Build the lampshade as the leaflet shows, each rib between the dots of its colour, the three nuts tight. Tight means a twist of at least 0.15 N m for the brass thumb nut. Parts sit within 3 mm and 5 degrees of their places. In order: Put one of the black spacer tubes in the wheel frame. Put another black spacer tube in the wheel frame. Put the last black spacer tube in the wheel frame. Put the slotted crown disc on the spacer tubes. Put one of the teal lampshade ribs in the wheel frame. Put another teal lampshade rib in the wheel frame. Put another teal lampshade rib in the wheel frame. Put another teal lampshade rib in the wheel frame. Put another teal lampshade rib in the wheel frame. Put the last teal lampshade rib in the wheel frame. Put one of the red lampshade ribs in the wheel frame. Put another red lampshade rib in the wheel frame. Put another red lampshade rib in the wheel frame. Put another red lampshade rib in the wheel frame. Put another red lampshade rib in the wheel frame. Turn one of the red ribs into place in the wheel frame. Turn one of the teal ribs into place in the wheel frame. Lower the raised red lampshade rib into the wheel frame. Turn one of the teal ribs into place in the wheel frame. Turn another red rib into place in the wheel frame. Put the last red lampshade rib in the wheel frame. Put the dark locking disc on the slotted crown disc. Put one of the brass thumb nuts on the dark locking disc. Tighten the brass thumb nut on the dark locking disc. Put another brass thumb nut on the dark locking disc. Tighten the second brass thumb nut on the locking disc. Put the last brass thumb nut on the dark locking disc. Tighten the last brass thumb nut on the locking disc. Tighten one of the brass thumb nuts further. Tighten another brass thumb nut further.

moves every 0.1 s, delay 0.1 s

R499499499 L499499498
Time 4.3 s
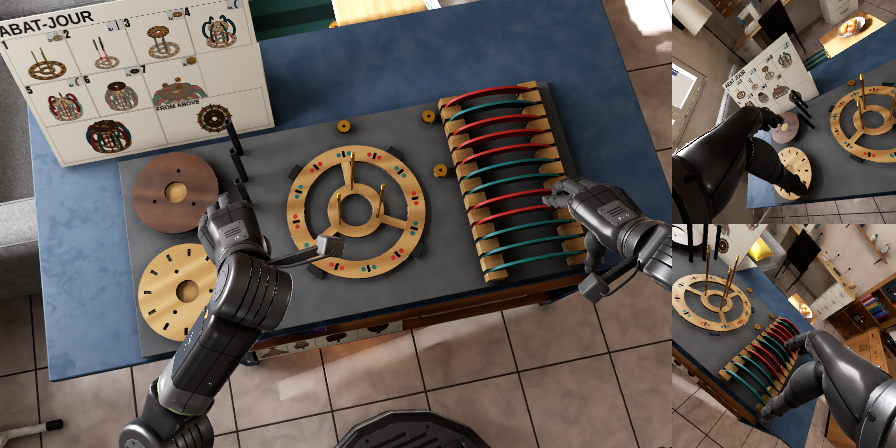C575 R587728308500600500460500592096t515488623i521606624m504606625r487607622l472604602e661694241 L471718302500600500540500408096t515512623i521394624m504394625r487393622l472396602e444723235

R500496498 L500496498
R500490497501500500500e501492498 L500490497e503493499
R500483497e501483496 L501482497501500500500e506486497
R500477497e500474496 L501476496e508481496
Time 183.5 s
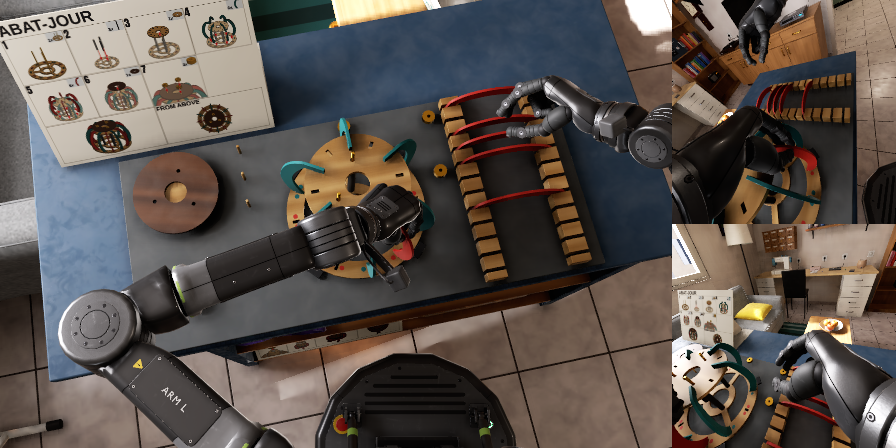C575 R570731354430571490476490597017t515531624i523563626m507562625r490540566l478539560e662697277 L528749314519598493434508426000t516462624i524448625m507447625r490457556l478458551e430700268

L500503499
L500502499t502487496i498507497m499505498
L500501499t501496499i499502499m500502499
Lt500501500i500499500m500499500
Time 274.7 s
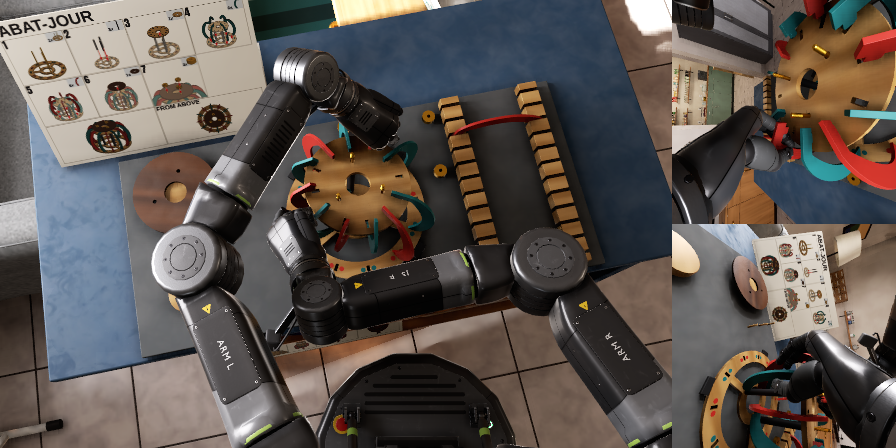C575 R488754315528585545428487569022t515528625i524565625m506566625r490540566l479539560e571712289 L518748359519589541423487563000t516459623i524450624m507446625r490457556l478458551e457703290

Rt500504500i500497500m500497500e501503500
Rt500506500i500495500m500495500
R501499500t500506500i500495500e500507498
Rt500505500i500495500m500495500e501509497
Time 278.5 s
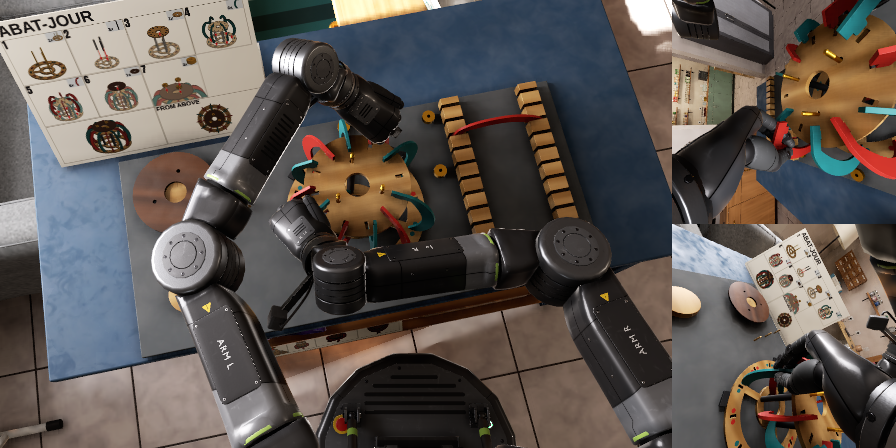C575 R486749313508597521434489574000t515540625i524554626m506555625r490542556l478541551e578710292 L518744360519589541424487563000t515458623i524449625m505446625r490457556l478458551e457701291

L497479498496490499500
L496474498495487498500
L496475498495487497500
L495475498495487497500t499486494i499502499
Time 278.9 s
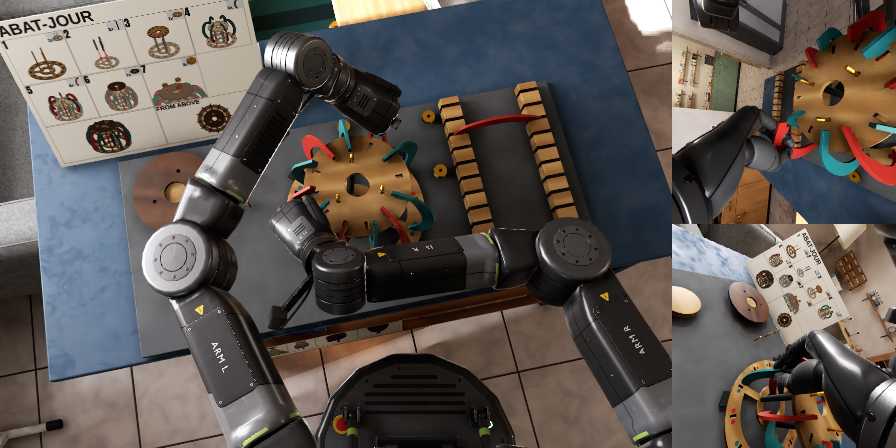C575 R486749313508597521434489574000t515540625i524554626m506555625r490542556l478541551e578710292 L516735359515591538414493550000t515458623i524449625m505446625r490457556l478458551e454697289

L495475498495487498500
L496475498495487498500
L497477498495488498500
L498484498497493499500
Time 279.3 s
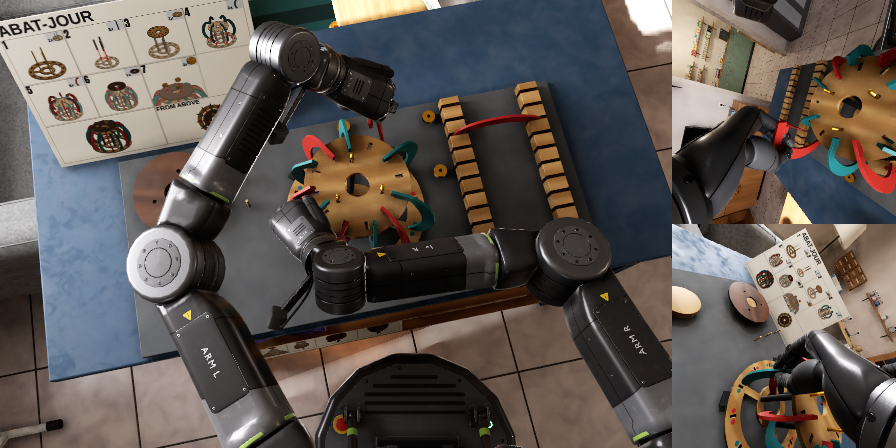C575 R486749313508597521434489574000t515540625i524554626m506555625r490542556l478541551e578710292 L513725359511594533406499534000t515458623i524448625m505446625r490457556l478458551e451694288

hold
hold
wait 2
Lt498487494m500510495
hold
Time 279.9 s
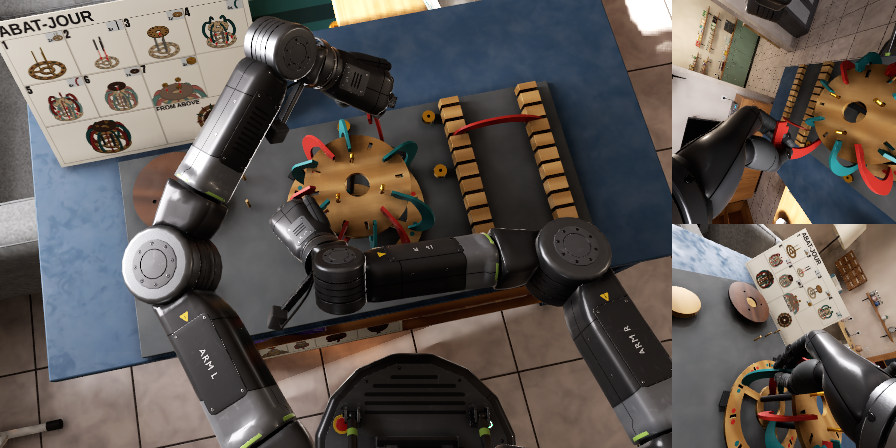C575 R486749313508597521434489574000t515540625i524554626m506555625r490542556l478541551e578710292 L513724358511594532405500532000t515458623i524448625m505446625r490457556l478458551e451693288

hold
hold
R502503499500504499500
R502507500499507498500
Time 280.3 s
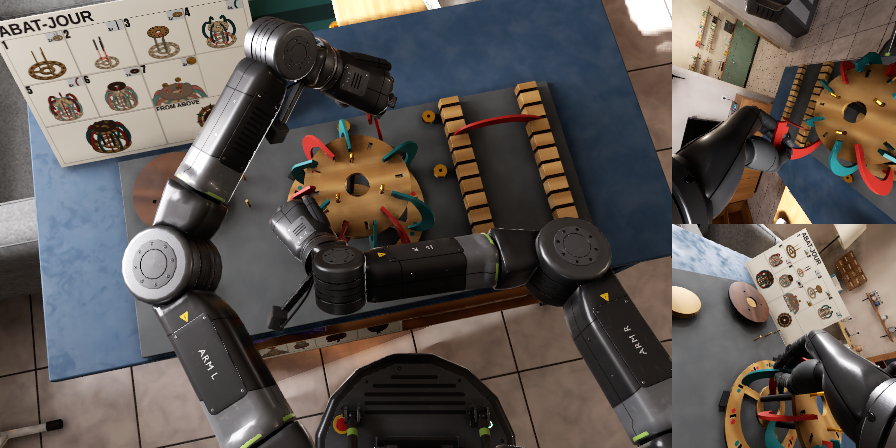C575 R486749313508597521434489574000t515540625i524554626m506555625r490542556l478541551e577710292 L513724358511594532405500532000t515458623i524449625m505446625r490457556l478458551e451693288

R501506499499505499500
R501503500
R501501499
R502501499
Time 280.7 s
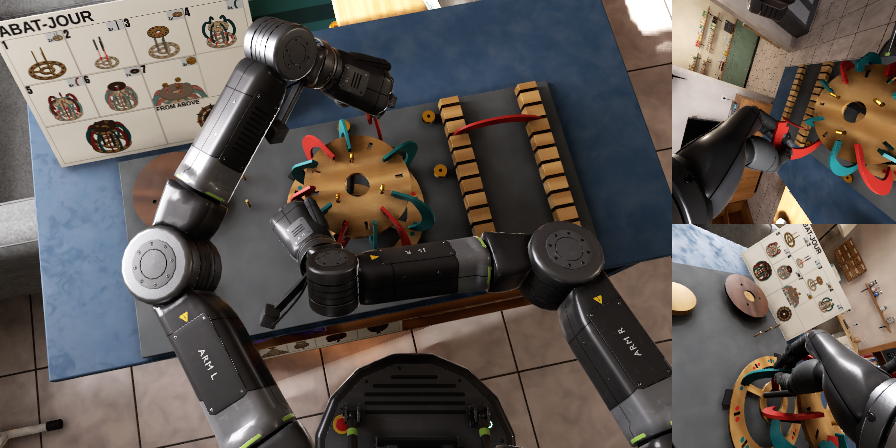C575 R486751314511597520439491578000t515540625i524554626m506555625r490542556l478541551e576711291 L513724358511594532405500532000t515458623i524449625m505446625r490457556l478458551e451693288

R501501499500500500500
R501501499
R501501499
R501500499
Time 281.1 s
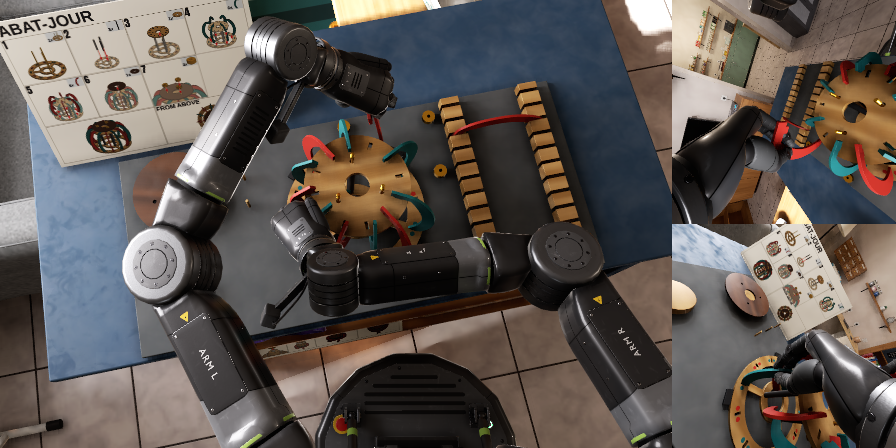C575 R486752314511597520438491578000t515540625i524554626m506555625r490542556l478541551e576712291 L513724358511594532405500532000t515458623i524449625m505446625r490457556l478458551e451693288

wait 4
Rt503518493r500501500l500501500
hold
hold
R501499499
Lt498487495i499503499
hold
hold
hold
R501499499
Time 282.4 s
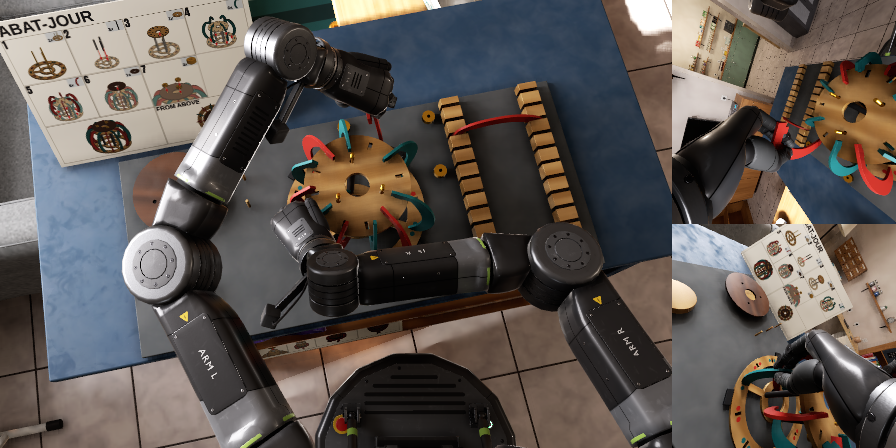C575 R486753314511597520438491578000t515540625i524554626m506555625r490543556l478542551e576712291 L513724358511594532405500532000t515459623i523449624m505447625r490457556l478458551e451693288

Lm500511494
Lt498486494
hold
Lt498485494i499503499
hold
R501500499
R501502499
R501503499
R501502498t502514495i498493497m500494497
